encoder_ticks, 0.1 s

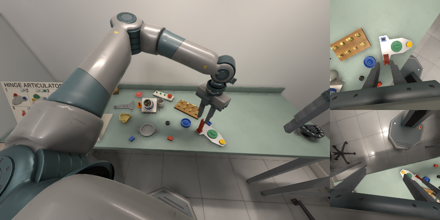R joints 149 51 -129 125 -56 81 -121, 440 -283 298, 0 0 -100, 0 100 0, 128. L joints 107 17 -105 108 -78 76 59, 526 8 129, 0 0 -100, -48 -88 0, 35. Torso joints 659. Base. Head 25 47. Camera 128 32 563, 62 29 -73, 43 -90 0
3742,2623,580,3466,1412,2971,669,128,3262,2243,851,3278,1162,2909,2714,35,659,0,0,2048,2336,2581

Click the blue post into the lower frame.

3742,2621,581,3465,1413,2970,669,128,3296,2323,864,3317,1190,2940,2660,34,658,0,0,2048,2336,2581
